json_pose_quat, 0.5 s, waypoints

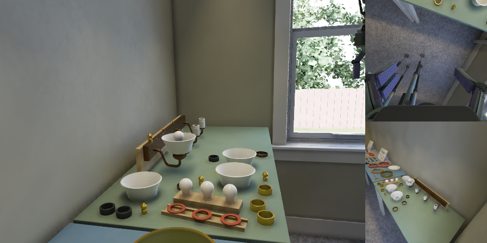R 417 -269 376, 0 0 -100, 0 -100 0, 120. Base. Camera 992 534 454, -3 -98 -21, -100 4 -5
{"arm": {"position": [0.417, -0.269, 0.376], "rotation": [0.001, 1.000, 0.000, 0.000], "gripper": 0.120}, "base": [0.000, 0.000, 0.000]}

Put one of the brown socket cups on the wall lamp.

{"arm": {"position": [0.418, -0.270, 0.376], "rotation": [0.000, 1.000, 0.000, 0.000]}, "base": [0.007, -0.030, 0.011]}
